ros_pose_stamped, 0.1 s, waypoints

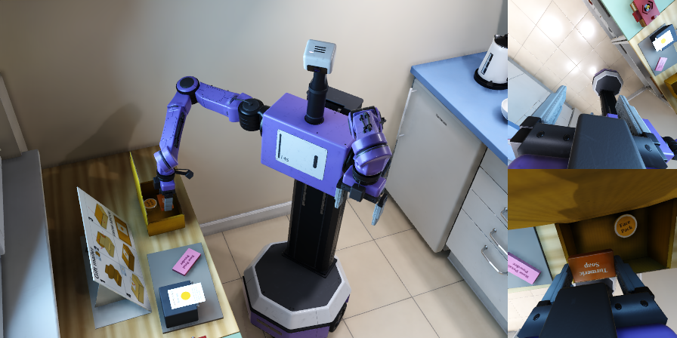R 397 -424 121, 9 -6 -99, -60 -80 -1, 77. L 478 341 613, 0 0 -100, 0 -100 0, 94. Base. Camera 1417 597 1629, -62 -38 -69, -54 84 3
right_pose: {position: {x: 0.3966, y: -0.4239, z: 0.1206}, orientation: {x: 0.946, y: -0.319, z: 0.050, w: 0.013}}
right_gripper: {position: 0.0771}
left_pose: {position: {x: 0.4776, y: 0.3407, z: 0.6126}, orientation: {x: 1.000, y: 0.000, z: 0.000, w: 0.001}}
left_gripper: {position: 0.0940}
base: {forward: 0.0000, left: 0.0000, turn_left: 0.000}

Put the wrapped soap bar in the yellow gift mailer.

right_pose: {position: {x: 0.3357, y: -0.4934, z: 0.1123}, orientation: {x: 0.947, y: -0.318, z: 0.047, w: 0.015}}
right_gripper: {position: 0.0677}
left_pose: {position: {x: 0.4769, y: 0.3419, z: 0.6126}, orientation: {x: 1.000, y: 0.000, z: 0.000, w: 0.001}}
base: {forward: 0.0002, left: 0.0000, turn_left: 0.001}
